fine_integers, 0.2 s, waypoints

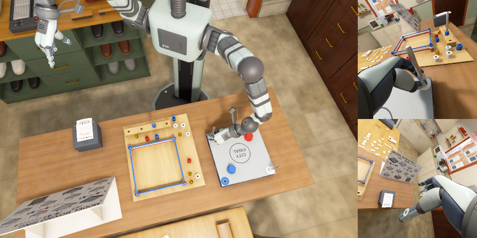R 519 -216 534, 0 0 -100, 100 0 0, 61, tips 13 -11 103, 13 89 104, 5 36 63, -8 34 55. L 417 326 72, -21 -45 -87, -90 44 -1, 14, tips 13 -25 104, 20 -52 106, 6 -52 104, -9 -35 47. Base. Camera 829 333 1137, -37 -16 -92, -38 92 -1
51918,-21594,53423,-22203,-22213,37,6064,1269,-1062,10321,1313,8895,10388,516,3629,6259,-839,3374,5536,41735,32640,7246,14142,-22772,3820,1449,1291,-2493,10413,2039,-5188,10553,564,-5215,10445,-864,-3529,4715,0,0,0

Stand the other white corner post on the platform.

51909,-21598,53428,-22204,-22218,15,6111,1251,-1032,10330,1343,8898,10426,536,3688,6327,-842,3334,5586,41749,32727,7250,14148,-22772,3809,26,1446,-3647,10088,1841,-4474,10343,536,-4731,10241,-862,-3533,4707,-34,6,2
